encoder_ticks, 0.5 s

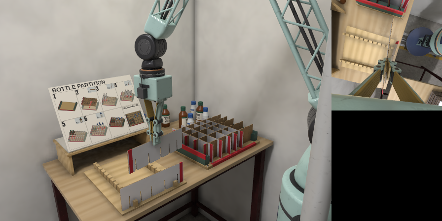R joints -25 21 127 1 31 107, 537 243 216, 0 1 -100, -99 -13 0, 1. Torso joints 147. Camera -199 757 620, 75 -58 -31, -62 -78 -4
1760,2292,3497,2061,2402,3264,1,147

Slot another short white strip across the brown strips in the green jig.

1903,2269,3517,2043,2405,2927,0,147
